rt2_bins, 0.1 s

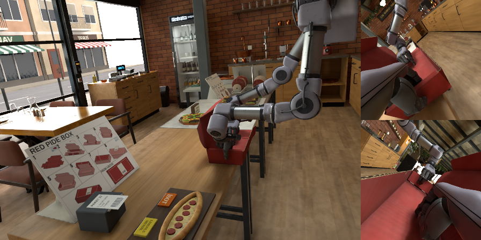R 430 2 812, -4 46 -89, -6 89 46, 0, tips 21 44 80, 21 53 126, 5 43 74, -11 40 66, -27 37 60. L 378 223 841, 8 -10 -99, -15 98 -11, 21, tips 14 -33 122, 22 -70 126, 5 -70 126, -12 -43 56, -28 -40 50. Base. Camera -37 1245 1339, 51 -81 -27, -86 -50 -11

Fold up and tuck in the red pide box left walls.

0 128 128 128 128 128 128 255 128 128 128 128 128 128 128 128 128 128 128 128 128 128 128 128 128 129 120 126 128 241 128 128 128 128 128 128 128 128 128 128 128 128 128 128 128 128 128 128
